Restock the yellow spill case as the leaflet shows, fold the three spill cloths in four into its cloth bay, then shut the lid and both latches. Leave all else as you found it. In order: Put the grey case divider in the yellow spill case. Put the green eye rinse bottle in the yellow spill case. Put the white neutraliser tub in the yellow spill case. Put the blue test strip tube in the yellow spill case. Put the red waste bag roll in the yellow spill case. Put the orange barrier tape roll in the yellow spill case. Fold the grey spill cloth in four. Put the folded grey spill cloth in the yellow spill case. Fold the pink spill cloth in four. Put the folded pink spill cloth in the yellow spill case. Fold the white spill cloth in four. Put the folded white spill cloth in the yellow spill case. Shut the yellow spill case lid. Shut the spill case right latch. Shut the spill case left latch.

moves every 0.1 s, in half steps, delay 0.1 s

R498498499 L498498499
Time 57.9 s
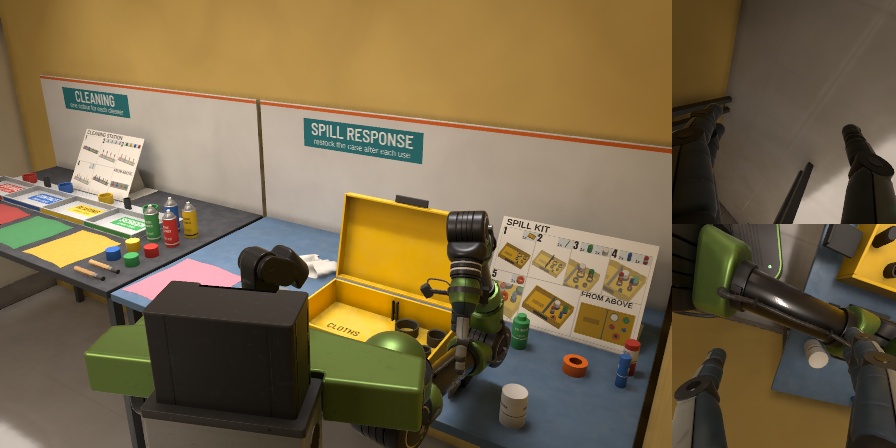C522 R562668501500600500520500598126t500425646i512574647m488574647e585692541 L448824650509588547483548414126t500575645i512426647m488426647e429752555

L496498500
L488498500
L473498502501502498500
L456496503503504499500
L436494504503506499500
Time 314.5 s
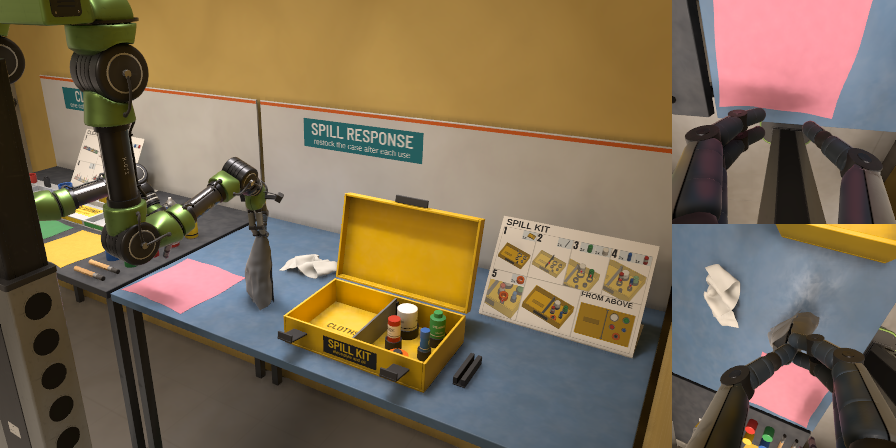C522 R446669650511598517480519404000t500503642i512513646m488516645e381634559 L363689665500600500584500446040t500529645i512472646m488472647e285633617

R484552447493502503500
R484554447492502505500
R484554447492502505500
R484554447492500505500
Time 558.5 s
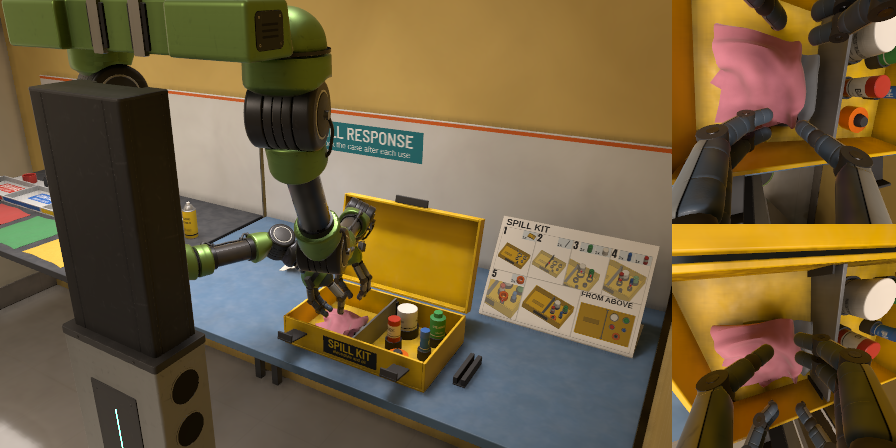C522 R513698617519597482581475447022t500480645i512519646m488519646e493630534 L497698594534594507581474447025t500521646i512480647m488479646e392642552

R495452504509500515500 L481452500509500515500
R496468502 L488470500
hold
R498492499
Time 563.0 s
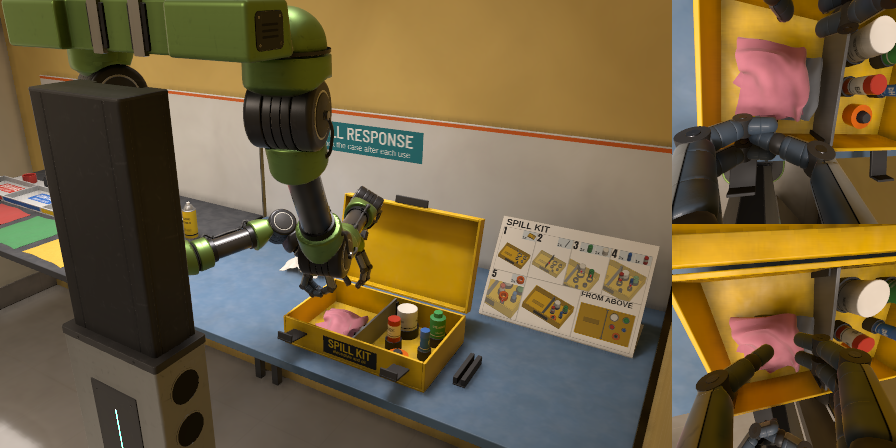C522 R512692617512598486583482447022t500480645i512519646m488519646e494631533 L495692595528595511582482446000t500477626i512486626m488487619e391642552

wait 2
Lt500518514i500490506m500500496
Lt500531521i500478515m500491511
Lt500563527i500459522m500467527
Lt500584522i500448520m500448527
Lt500590514i500456509m500434519
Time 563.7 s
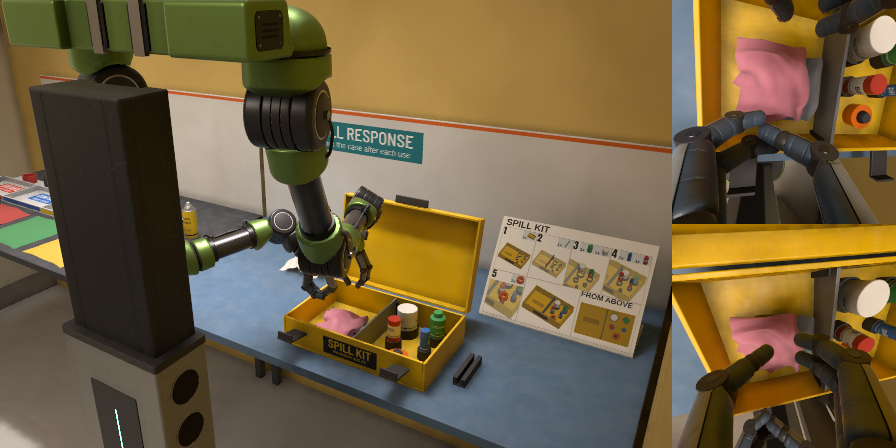C522 R512692617512598486583482447022t500480645i512519646m488519646e494631533 L495692595528595511582482446000t500490639i512452648m488497635e391642552

Lt500583507i500477499m500435514
Lt500543492i500488498m500463496
Li500494498m500488496
hold
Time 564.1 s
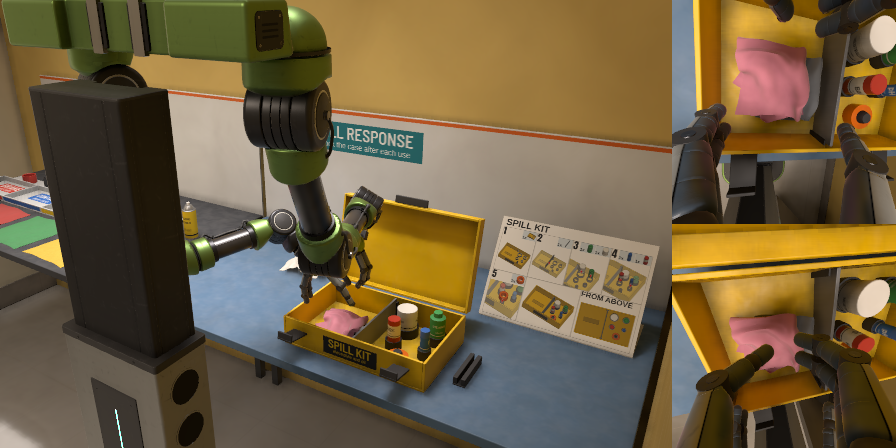C522 R512692617512598486583482447022t500480645i512519646m488519646e494631533 L495692595528595511582482446126t500574646i512427647m488428648e391642552

R502496497502500501500 Lt500502499
R505490492504500500500
R515480484509500501500 L498500499499500502500
R528466475515500502500 L498500499497500501500t500499500m500501500
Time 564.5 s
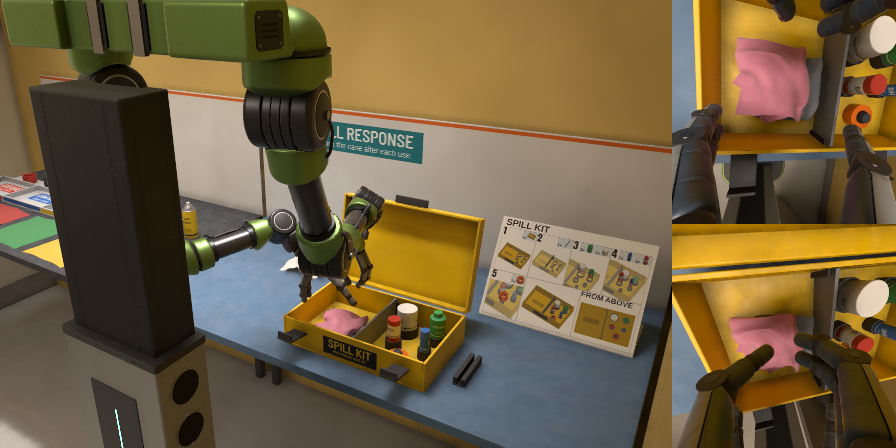C522 R513691617512599488583484446022t500480645i512519646m488519646e494631532 L495692595528595511582482446126t500576645i512426647m488425646e391642552

R538452462519498503500 L497500501494500501500
R547440452527498503500 L499502502492502502500
R550432439529498499500 L501504506489504503500
R548428428533498497500 L504508509485504505500
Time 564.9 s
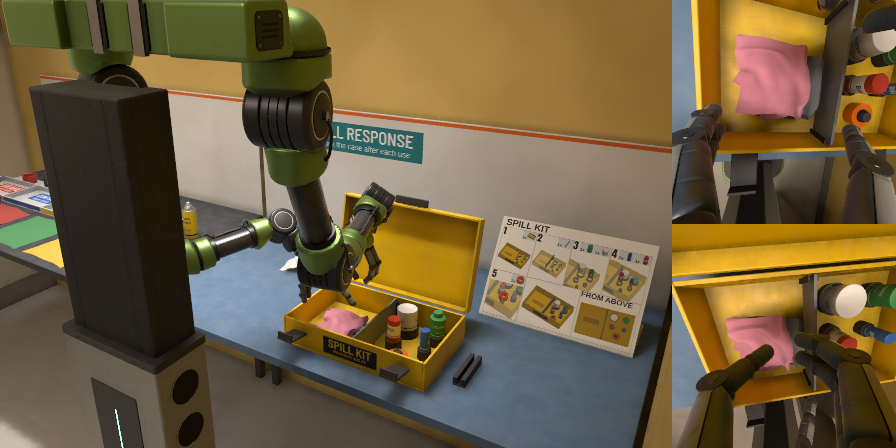C522 R520683611510599500583492445022t500480645i512519646m488519646e495636522 L494693595527596507582481446126t500575645i512426647m488427646e393642553

R543426421533498492500 L503512514480506506500
R537426412534498488500 L504516517476508508500
R532428409535498486500 L505518518473508509500
R528432407534498484500 L506522520470508510500
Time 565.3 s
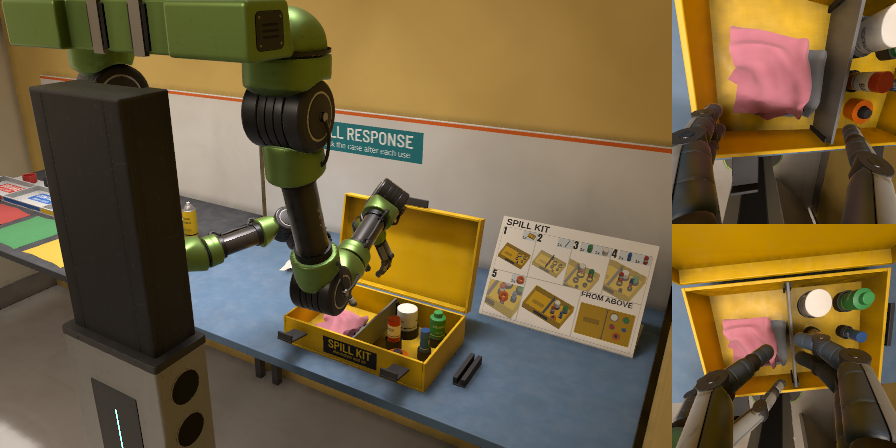C522 R527671599515597519584498445022t500480645i512519646m488519646e491640507 L495695597523597495581477446126t500575645i512426647m488426646e399641558

R523436411531500484500 L508524521470508510500
R517442416530500483500 L508528521471510508500
R511450422527500484500 L508532521473510509500
R507456429525500483500 L507538523473508509500
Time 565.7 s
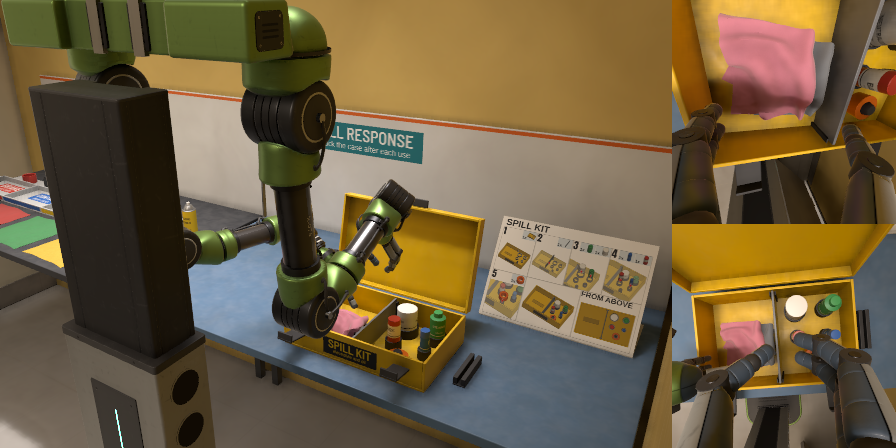C522 R530662586523591535584500445022t500480645i512519646m488519646e483642493 L497700600518596478580473446126t500575645i512426647m488426646e407639566

R504460434524500484500 L507538523475508510500
R501464439522500483500 L506538520476506508500
R499468445520500487500 L505536515481506507500
R500474451517500487500 L503534511488504504500
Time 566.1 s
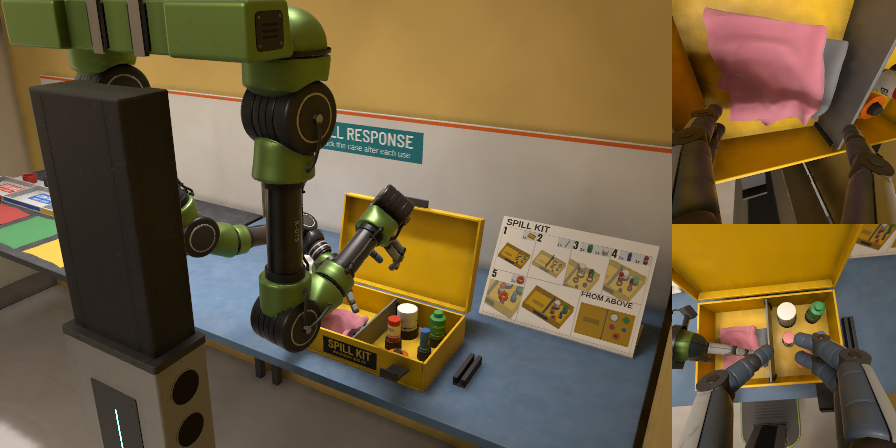C522 R531656577530584546584500446022t500480645i512519646m488519646e474642483 L498706603512593465579469447126t500575645i512426647m488426646e416634576

R500478460516500489500 L501530506493502503500
R500482467513500491500 L499524502
R497486475511500493500 L498520499
R497490482 L498514499
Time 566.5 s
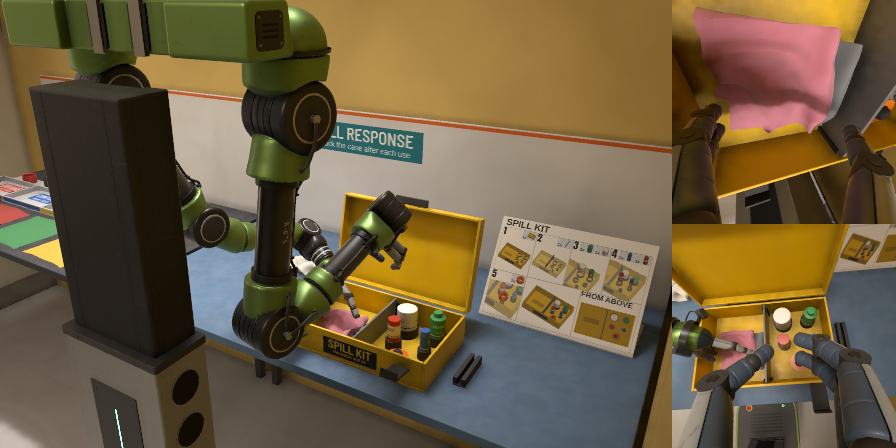C522 R531653571534578552584500446022t500480645i512519646m488519646e468640478 L498710604511592462579469447126t500575645i512426647m488426646e420631580

hold
L498504499
R499498497501500498500
hold
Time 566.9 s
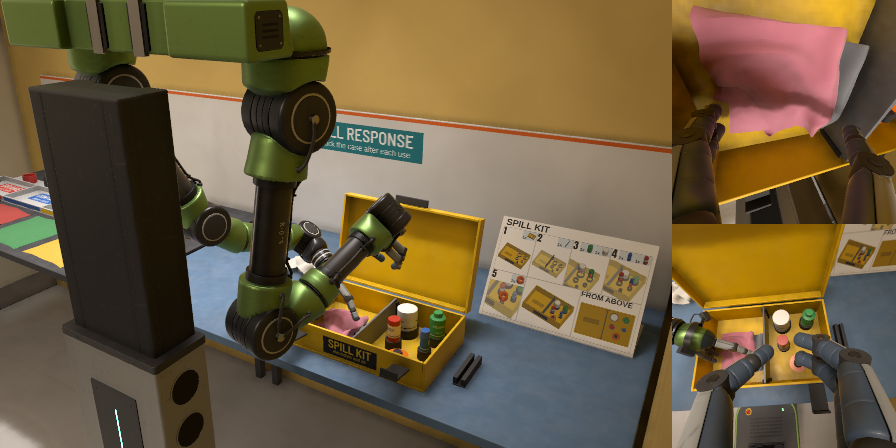C522 R531653570535577554584500446022t500480645i512519646m488519646e466640477 L498712604511592462579469447126t500575645i512426647m488426646e420631580

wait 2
L500504500
L501508503
L502512504
L502514504
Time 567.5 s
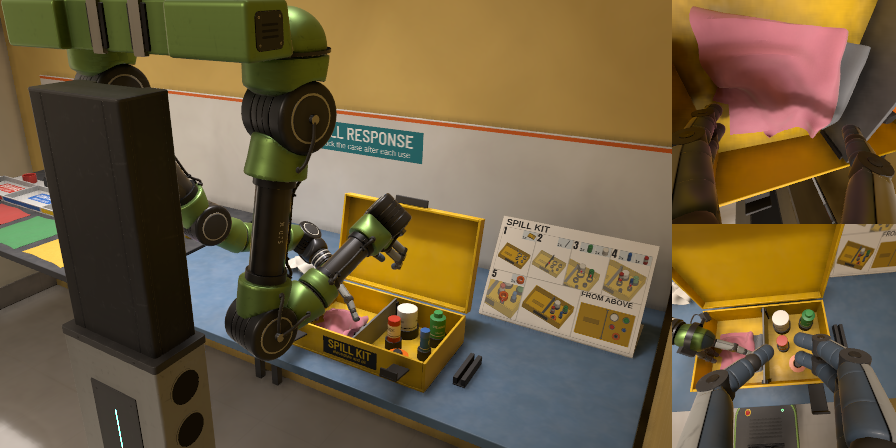C522 R531652570535577554584500446022t500480645i512519646m488519646e466640477 L498713604511592462579469447126t500575645i512426647m488426646e421630581

L502514501
L500514500
R497498498 L500512500
L500510500
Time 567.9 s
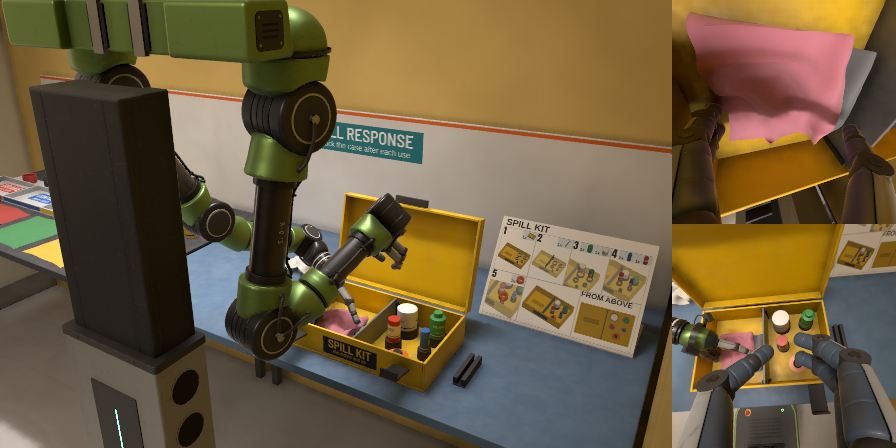C522 R531653570535577554584500446022t500480645i512519646m488519646e466640477 L499715605511592462579469447126t500575645i512426647m488426646e423629583

hold
L497504498
L494504494
L490502489
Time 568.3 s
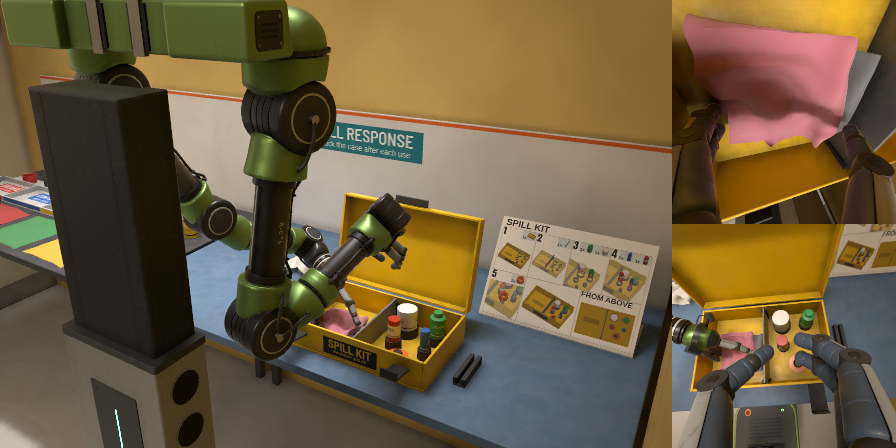C522 R531652570535577554584500446022t500480645i512519646m488519646e466640477 L499716605511592463579469447126t500575645i512426647m488426646e424629583

L486502484
L484502480i500501500
L482502479i500501500
L482502479
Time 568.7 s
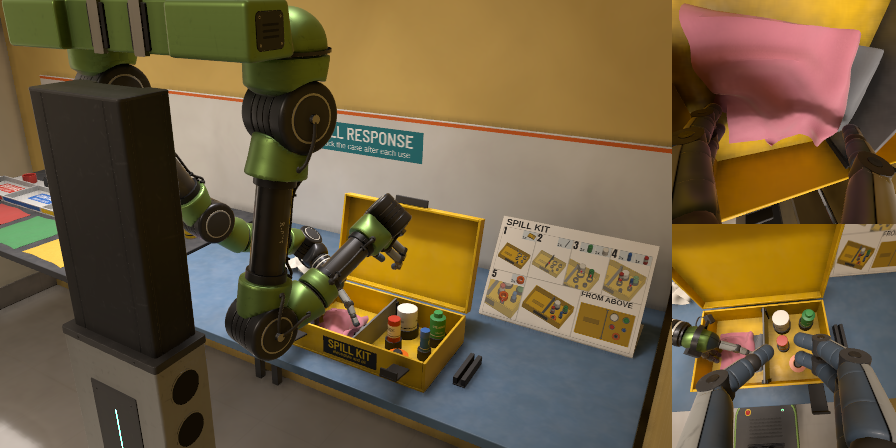C522 R531653570535577554584500446022t500480645i512519646m488519646e466640477 L498716604511592463579470446126t500575645i512425646m488426646e421631580

L484502480
L485502483
L488502485
hold
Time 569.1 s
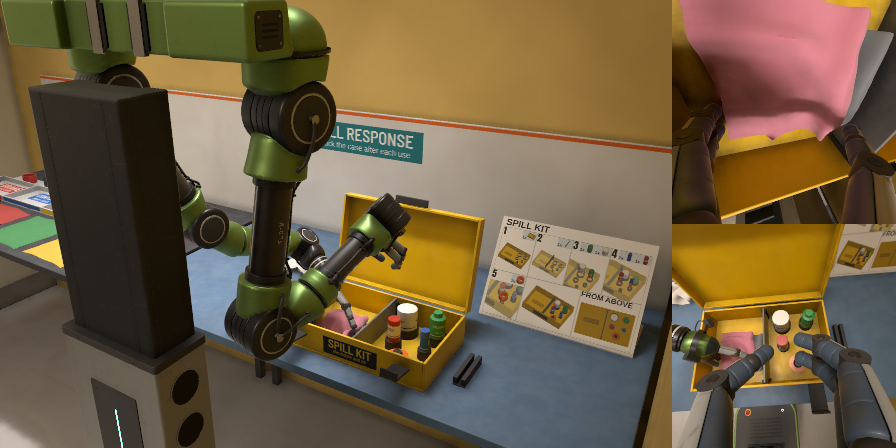C522 R531652570535577554584500446022t500480645i512519646m488519646e466640477 L496716601511592463579470446126t500575645i512426646m488426646e419632578

hold
hold
hold
L491502492i500502501
L487502487
